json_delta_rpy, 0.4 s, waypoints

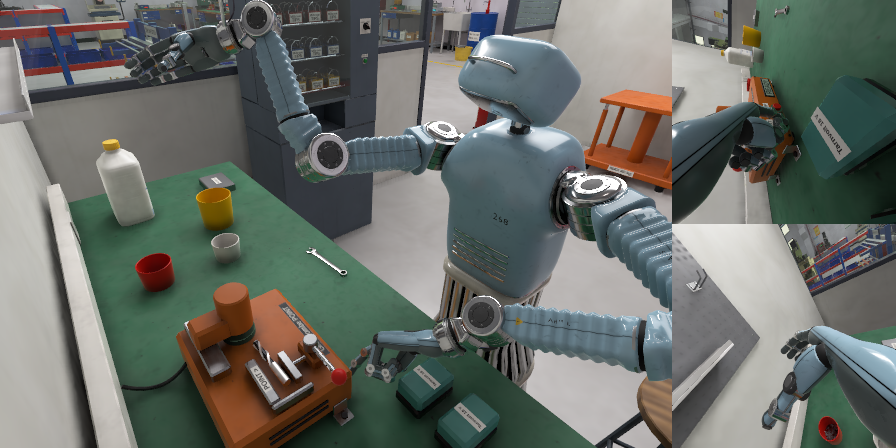R 621 -485 560, 90 27 -35, 24 -96 -12, 108, tips 16 23 126, 25 155 127, 7 155 127, -11 156 122, -28 156 103. L 482 86 61, 58 27 -77, -24 96 16, 0, tips 34 -119 86, 32 -166 127, 6 -63 69, -9 -58 63, -21 -58 56. Camera 803 415 702, -49 -69 -53, -81 58 -2

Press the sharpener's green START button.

{"right": {"position": {"x": 0.3, "y": 0.1, "z": -0.2}}, "left": {"position": {"x": 6.3, "y": -0.1, "z": 0.7}, "rotation": {"roll": 0.0, "pitch": -0.1, "yaw": 0.0}, "thumb": {"thumb_x": 0.0, "thumb_y": -0.1, "thumb_z": -0.1}, "index": {"index_x": -0.4, "index_y": -0.8, "index_z": -0.2}, "middle": {"middle_x": 0.0, "middle_y": 0.0, "middle_z": -0.1}, "ring": {"ring_x": -0.2, "ring_y": -0.3, "ring_z": -0.4}, "little": {"little_x": 0.6, "little_y": 0.0, "little_z": 0.0}}}
